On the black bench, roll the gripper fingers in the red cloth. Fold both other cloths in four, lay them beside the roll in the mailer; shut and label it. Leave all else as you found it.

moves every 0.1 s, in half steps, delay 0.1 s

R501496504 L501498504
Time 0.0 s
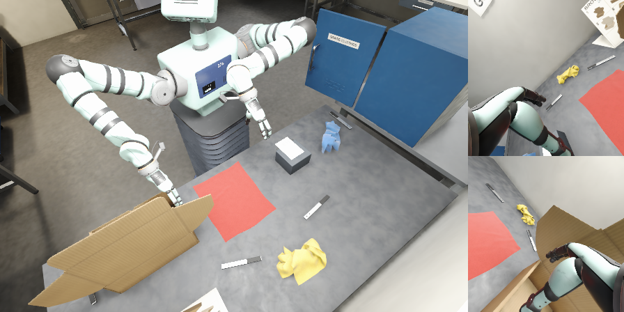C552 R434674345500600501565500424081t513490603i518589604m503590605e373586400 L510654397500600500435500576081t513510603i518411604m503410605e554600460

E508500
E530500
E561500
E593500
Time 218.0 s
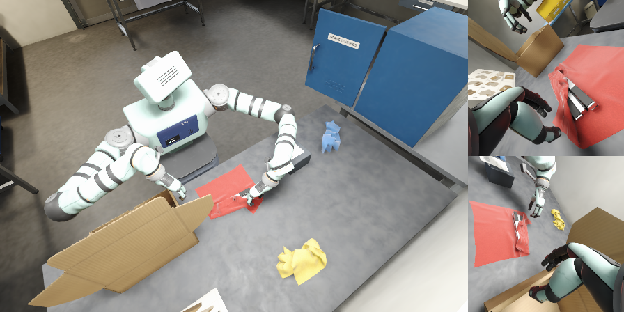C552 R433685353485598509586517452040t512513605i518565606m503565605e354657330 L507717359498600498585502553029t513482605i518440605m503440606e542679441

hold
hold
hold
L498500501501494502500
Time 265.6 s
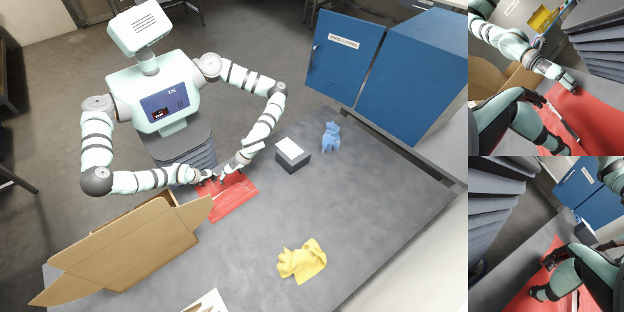C552 R453727388500600500585500553040t512513605i517566606m503565605e390638339 L480712383499600500589501545079t513506605i518414605m504415605e534662455

L468528497
L469530496
L469530496
L475528497
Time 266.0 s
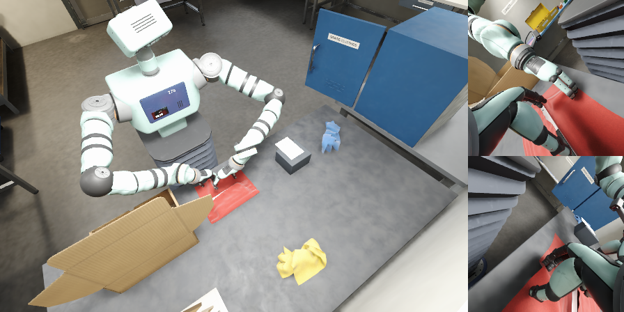C552 R453727388500600500585500553040t512513605i517566606m503565605e390638339 L473719381498600500589501545079t513507604i518414605m504415605e531667452

L482524499
L490522500
L497520502
L500514500
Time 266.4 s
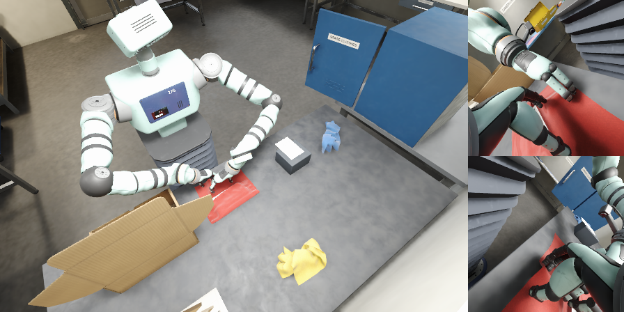C552 R453727388500600500585500553040t512514605i517566606m503565605e390638339 L470725381498600500589501545080t513507604i518414605m504415605e529671451

L502506493
L506502488
L509498486
L510496487
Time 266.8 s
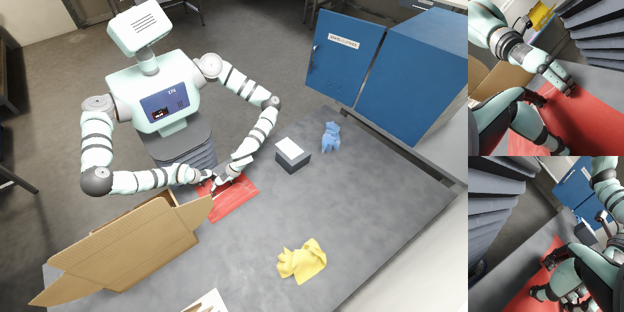C552 R453727388500600500585500553040t512514605i517566606m503565605e390638339 L471727379498600500589502545080t513507604i518414605m504415605e528671450

L510496487
L507498487
L507498487
L509496486
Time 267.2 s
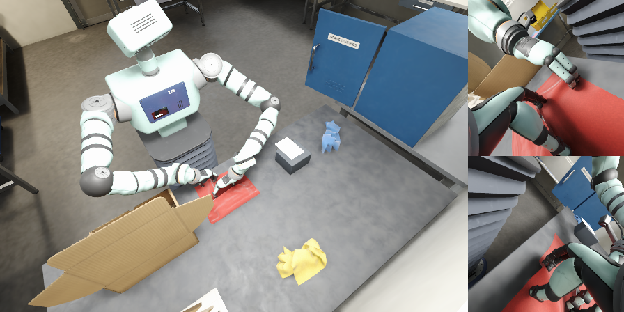C552 R453727388500600500585500553039t512514605i517566606m503565605e390638339 L474727376498600500589502545080t513507604i518414605m504415605e528671448

L509496486
L509498486
L507498487
L507496487
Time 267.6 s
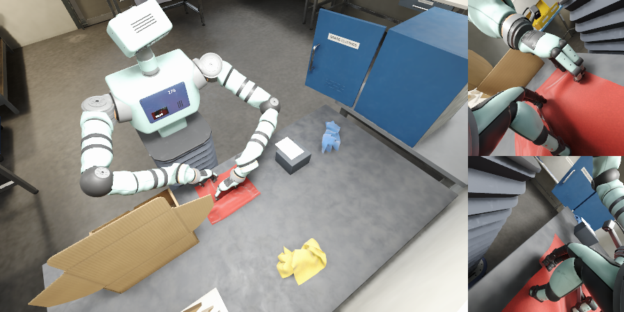C552 R453727388500600500585500553039t512514605i517566606m503565605e390638339 L476727372498600500589502545080t513507604i518414605m504415605e527671446

L507496487
L506498491
L504498495
Lt499501500
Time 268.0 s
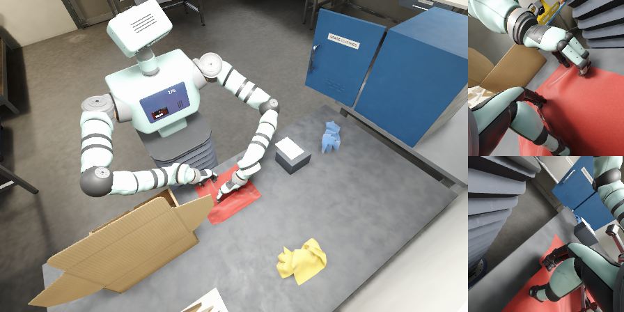C552 R453727388500600500585500553039t512514605i517566606m503565605e390638339 L478727370498600500589502545080t513507604i518414605m504415605e526671445

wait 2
Lt499500500
hold
L501498502
hold
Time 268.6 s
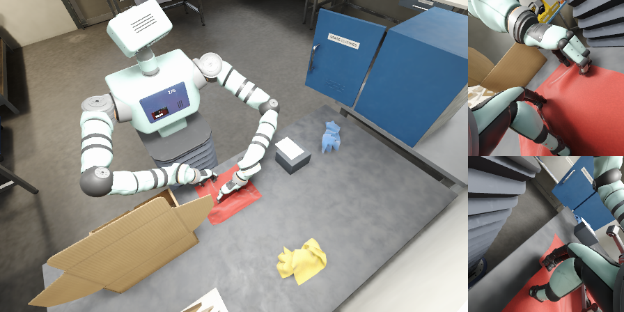C552 R453727388500600500585500553039t512514605i517566606m503565605e390638339 L478727370498600500589501545080t513507604i518414605m504415605e526671445

Lt499500500
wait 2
L498494504
L497492510t500499500
L499484516i500501500
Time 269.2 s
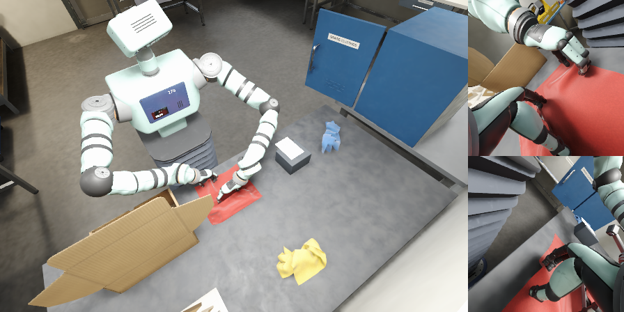C552 R453727388500600500585500553039t512514605i517566606m503565605e390638339 L478726370499600500589501545080t512507604i518414605m504415605e527670445

L503474520t500497500i500503500m500503500
L508462527t500495501i500503501m500502500
L516452533t500488502i500507501m500505500
L519450541t500497500i500504500m500504500
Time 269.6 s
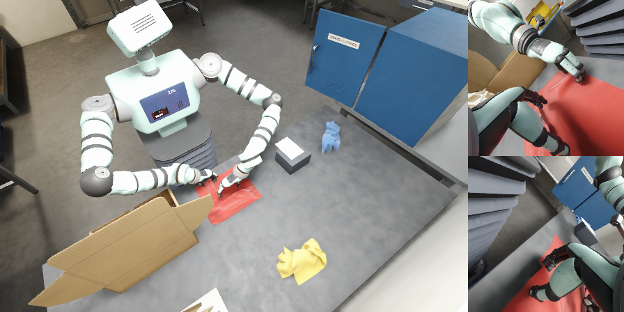C552 R453727388500600500585500553039t512514605i517566606m503565605e390638339 L480720375499600499589501545074t512503605i518417606m504417605e530668449

L518454549500498500500t500498500i500502500m500501500
L519460564502494499500t500505499i500497499m500502500
L519462574503492500500t500499499i500502499m500505500
L520464575503492500500t500499499i500502499
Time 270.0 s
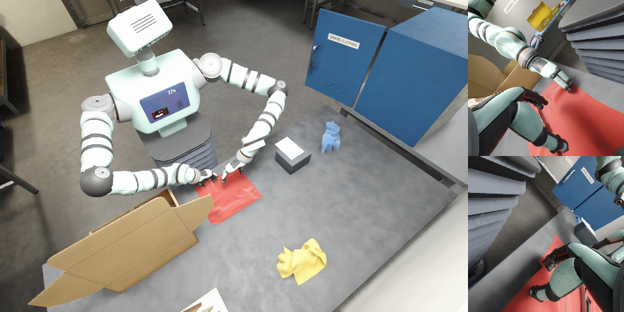C552 R453727388500600500585500553039t512514605i517566606m503565605e390638339 L485710389499600499587501549068t513501605i518420606m504421605e538658464

L518468569502492499500i500503500m500505500
L512476551t500496500i500504500m500503500
Rm500499500 L506486534503498500500t500495500
Ri500499500 L502492516503498500500t500488500i500508500m500504500
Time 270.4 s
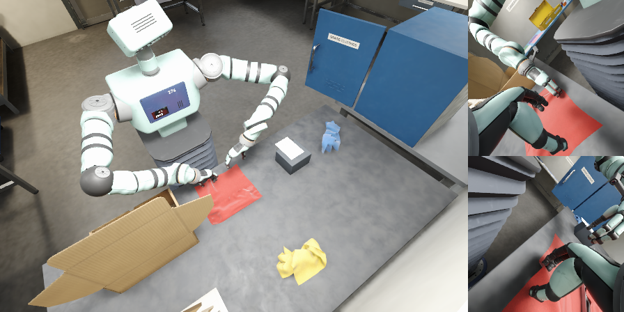C552 R453727388500600500585500553039t512514605i517566605m503565605e390638339 L488705401500600500585500552058t513496605i518425605m504426605e540652476

Lt500499500i500501500m500501500
hold
Lt500504500
hold
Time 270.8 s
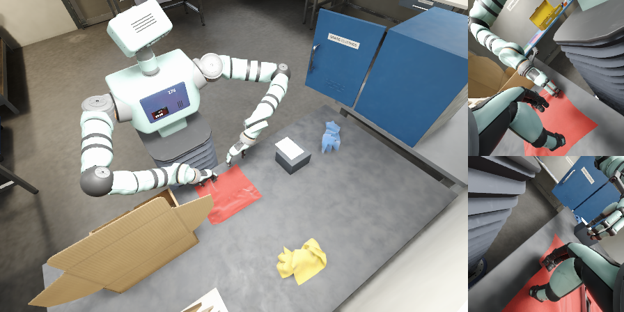C552 R453727388500600500585500553039t512514605i517566605m503564605e390637339 L488705402500600500585500553055t513495605i518426605m504427605e540651476

hold
Rt501500500m500501500 L496498501500498500500
Rt500499500i501500500 L497500502500494500500
R496502501t500493500i500506500m500507500 L498504504500488500500t500495500i500503500m500502500
Rt500498500i500502500m500503500 L496508505500484500500t500498500i500502500
